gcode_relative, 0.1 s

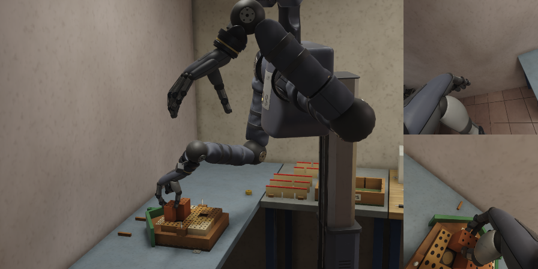R 448 -91 125, 0 -3 -100, 91 -42 1, 25, tips 14 25 124, 24 65 126, 6 66 125, -10 42 56, -22 42 51. L 354 495 568, 0 0 -100, -100 0 0, 96, tips 15 12 123, 21 -106 124, 4 -106 125, -13 -107 122, -28 -104 102. Base. Camera 410 1638 797, -5 -97 -24, -100 6 -4

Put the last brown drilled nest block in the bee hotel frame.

T1 G91 G1 X-0.7 Y0.7 Z-2.2 A0.0 B0.0 C0.0 S10.5
